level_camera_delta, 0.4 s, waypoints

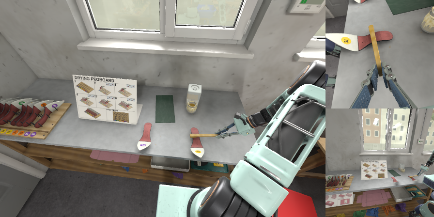R 343 713 413, -60 80 7, 1 -8 100, 13. Base. Head 6 49. Camera 761, 0 75 66, 100 0 0

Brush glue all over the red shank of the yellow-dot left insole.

R524501499500500500496 B500500500 E499500
